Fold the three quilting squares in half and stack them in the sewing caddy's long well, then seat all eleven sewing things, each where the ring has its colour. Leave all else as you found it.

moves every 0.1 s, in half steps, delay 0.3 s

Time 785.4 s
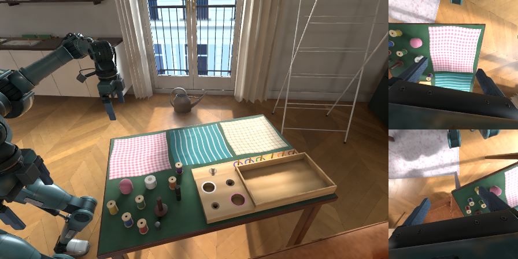C537 R405609330500600500498500600110e374568263 L429606426499600500498500600110e381561483

hold
L509492501499500498500
L520478502500500494500
L535460503500500487500
L550446504500500481500
L557438506501500478500
L559438505501500478500
L559436505501500478500
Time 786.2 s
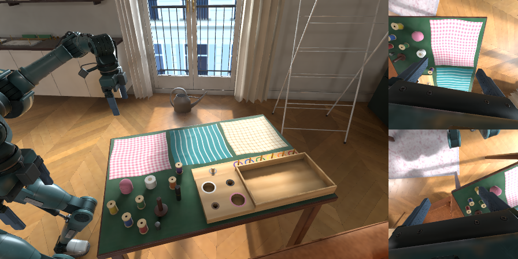C537 R405609330500600500498500600110e374568263 L438596427510599500498500600110e381559481

L559436507501500478500e502474476
L559434507499500477500e502472474
L559436505499500477500
L557440506501500478500
L548448505501500483500
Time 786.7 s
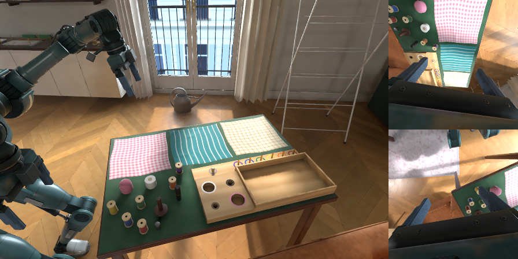C537 R405609330500600500498500600110e374568263 L455578429530595500498500600110e383552474

L537458504499500485500
L528468503501500489500
L517482501500500494500
hold
L501500502
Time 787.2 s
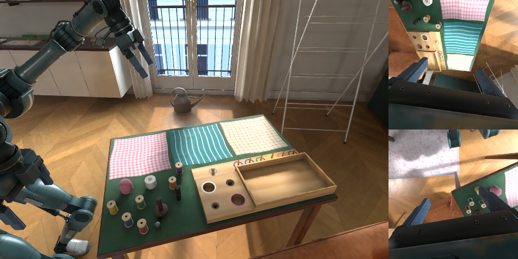C537 R405609330500600500498500600110e374568263 L465567431542591501498500600110e384549467

hold
hold
B500501499
B499503498
B498506495
B498509493
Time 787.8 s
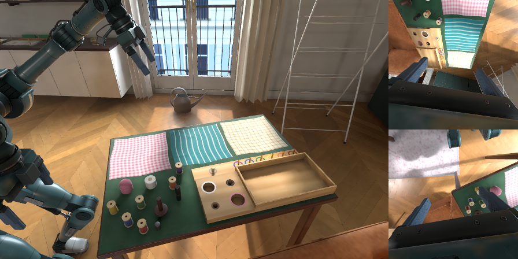C537 R405609330500600500498500600110e374568263 L466566430543590500499500600110e385548467

B497512490
B496514488
B495517486
B495520484
B495522482
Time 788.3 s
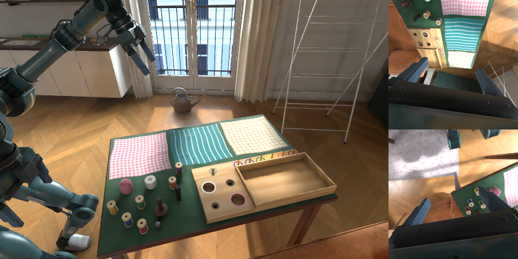C537 R403609332500600500501500600110e368568266 L466566431543590499501500600110e386548470

B494524480
B493527478
B492529476
B492530475
B492532473
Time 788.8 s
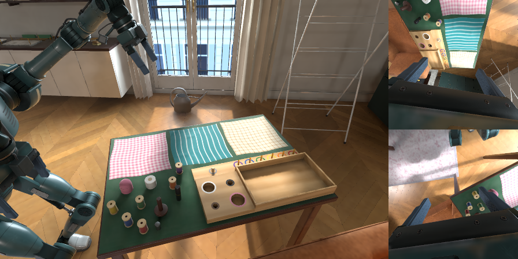C537 R396609338500600501508499600110e357568275 L466566432543590496508500600110e389548477

B492534472
B491536470
B491537470
B491537469
B491538468
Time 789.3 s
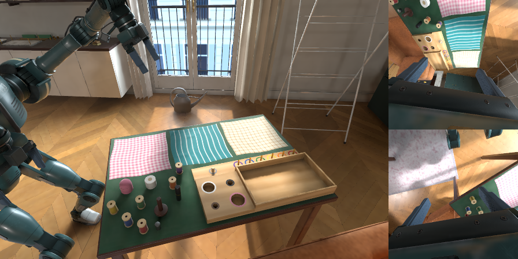C537 R387609348500600500518499598110e341568290 L467566434543590492518500598110e395548487

B490539468
B490540468
B490539468
B491539468
B491539468
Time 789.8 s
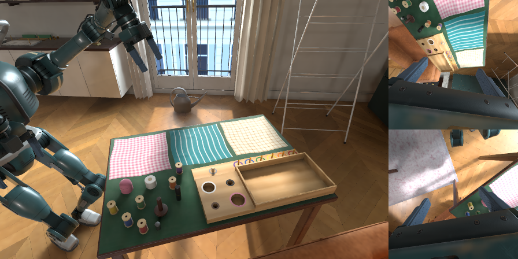C537 R378609360500600500530499595110e325568308 L468566436541590487530500595110e403548498

B491538469
B490537469
B491536470
B491535471
B491534472
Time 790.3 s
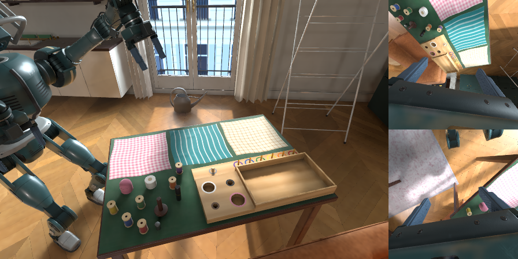C537 R370609375500600500542500591110e312568329 L469566439539590481543500590110e412548507

B492532474
B493530475
B493528477
B493526478
B494524480
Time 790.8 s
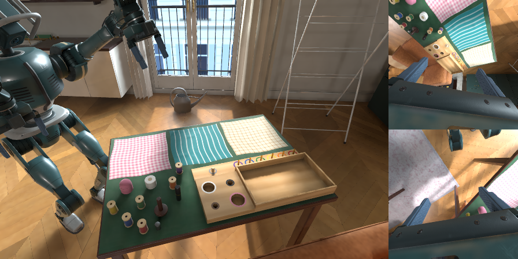C537 R365609387500600500551500586110e302568348 L470566441537590477551500586110e420548514

B494522482
B495519484
B496516487
B497513489
B497511491
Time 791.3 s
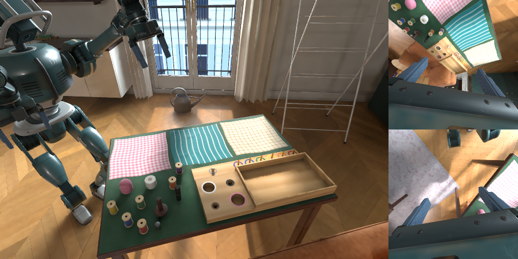C537 R362609397500600500558500582110e297568362 L471566442535590474558500581110e427548519

B497508493
B498505496
hold
B501502499
B501504497
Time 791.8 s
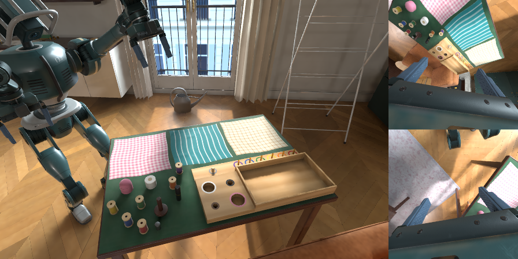C537 R361609401500600500560500580110e295568368 L471566442534590473561500579110e430548521

B502506494
B502509492
B503513489
B504516487
B505518485
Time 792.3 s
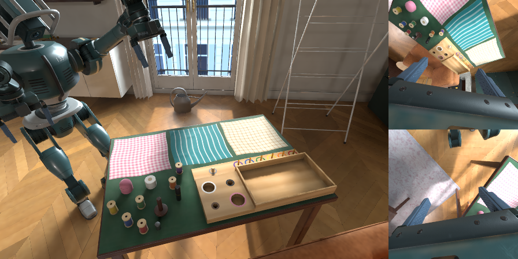C537 R362609402500600500561500579110e295568369 L472566441534590473562500579110e432548521

B506520483
B507522481
B507524479
B507527477
B508529475
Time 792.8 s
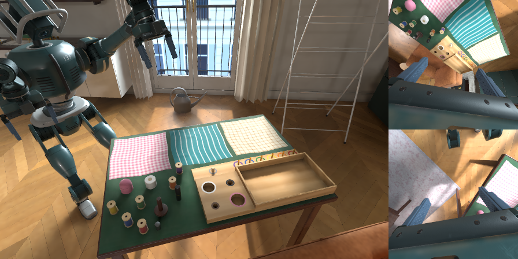C537 R364609405500600500566500575110e296568378 L477566439532590471566500575110e442548520

B509531474
B510532473
B510534471
B511536469
B511537469
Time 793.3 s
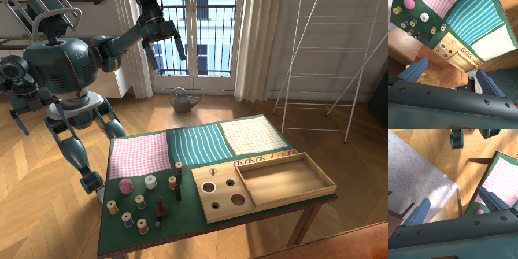C537 R369609411500600500573499569110e299568390 L484566434529590468573500568110e458548518

B511537468
B511537468
B511538467
B511539467
B512539467
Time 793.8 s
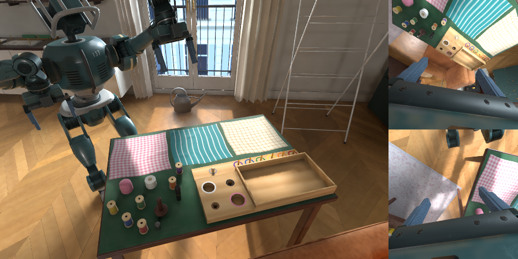C537 R376609417500600500580500560110e303568405 L493566426525590465581500559110e477548513

B512538467
B511538467
B511537468
B511536469
B511535470
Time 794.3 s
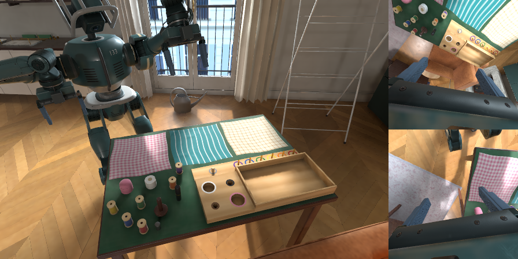C537 R384609423500600500587500549110e311568421 L502566417521590462587500548110e497548505

B510535471
B509534472
B509531473
B509528475
B508527477
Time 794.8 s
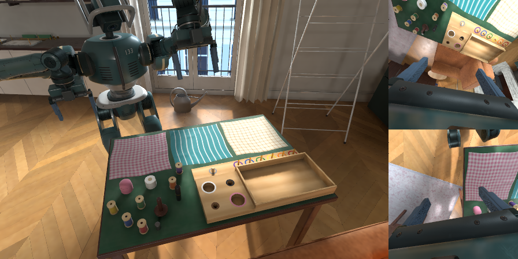C537 R393609428500600500593500537110e319568434 L509566407516590460593500537110e513548496

B507525479
B506523480
B506521482
B505518484
B505516486
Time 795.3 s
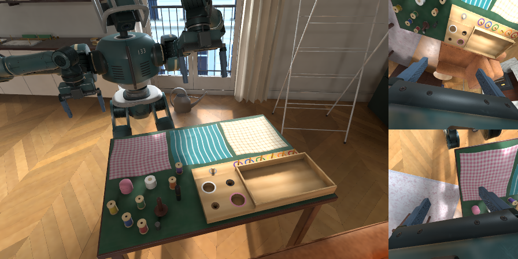C537 R399609431500600500596500529110e326568443 L513566399512590458596500529110e525548488

B504513489
B502510492
B501507494
B501504496
hold
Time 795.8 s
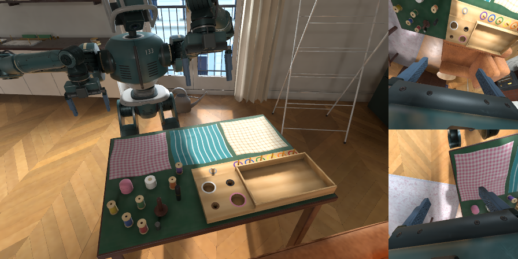C537 R402609432500600500597500525110e330568447 L514566395510590458597500524110e531548483

hold
hold
hold
hold
R502504499500506500460 L492510507502506499460
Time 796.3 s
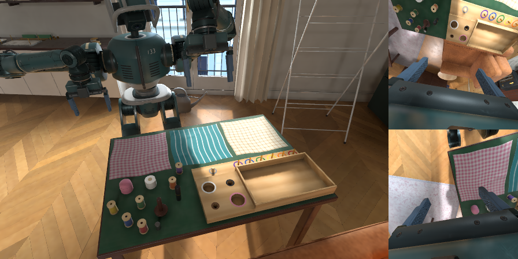C537 R403609432500600500597500524110e330568448 L514566394510590458597500523110e532548482

R504508499500514500460 L481522513503514497460
R507512496500524500460 L473534520507524496460
R509514495500530500460 L465542527509530495460
R511516494500532500464 L461548528509532495460
R511516494500532500500 L461546528509530495500
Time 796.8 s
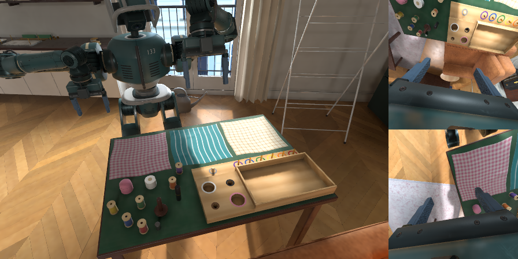C537 R404611432500600500599500513086e331568448 L511571397507591459599498513091e534550483

R509516495500532500500 L461548528509530495500
R509516495500532500500 L461548528509532495500
R509516495500532500500 L462546530509532495500e509512501
R511516494500532500500e509494495 L462546530509532495500e506510500
R511516494500532500500 L462546530509532495500e505514496
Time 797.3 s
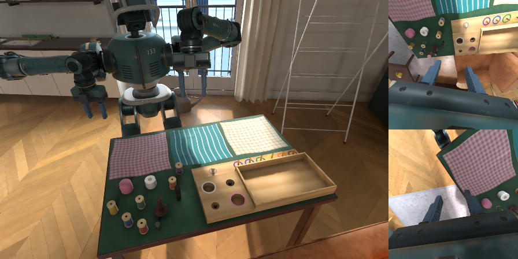C537 R407615430500600500598500482050e333569446 L500584405501594466598493482051e539556483

R509516495500532500500 L462548530509532495500e502516493
R509516495500532500500 L463546529509530495500e501518491
R509516495500532500500 L463546529509530495500e499514490
R511516494500532500500 L463548529509532495500
R511516494500532500500 L461548528509532495500
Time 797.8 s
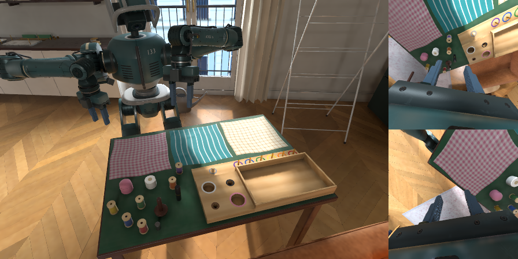C537 R409620429500600500588500453050e336568444 L489597413496597474588491453051e540560482

R509516495500532500500 L461548528511532494500
R509516495498532501500 L463546529509532495500
R511516494498532501500 L464546531509532495500
R511516494500532500500 L463546529509532495500
R509518495500532500500 L462548530509532495500
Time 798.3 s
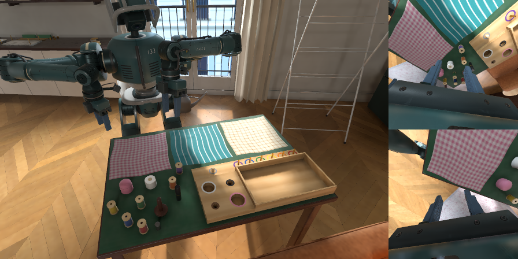C537 R412624427500600500569500428050e339569442 L479610421495599484569492428051e539564478

R509516495499532498500 L463546529509532495500e481512481
R511514496499532498500e509496497 L465544529508530493500
R509516495500532500500 L465544529509530495500
R509514495500528500500 L467542526509528495500
R507514496500524500500 L472536522507524496500
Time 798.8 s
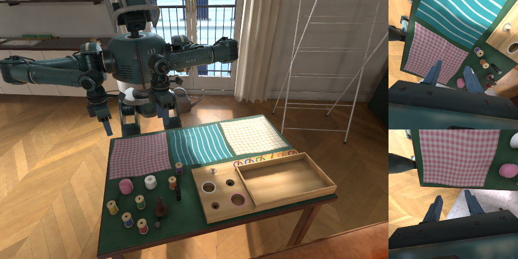C537 R415629425500600500541500409050e341569440 L467624430498600495541496409051e534568473

R506510498500518500500 L478526516505518496500
R504506499500512500500 L485518511504512499500
R502502499500506500500 L494510506502506499500
hold
R500500500 L500500500
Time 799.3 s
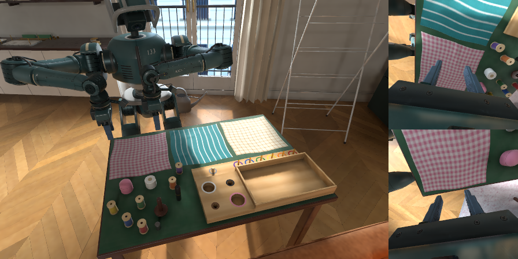C537 R417632425500600500524500403050e343570439 L462631435500600500525500403051e529572468

hold
R500502500 L500502500
R500516500 L499516498
R500532500 L499532498
R498552501 L501552496
R498566501 L499566496e500530494
R498570501 L499572496e496528493
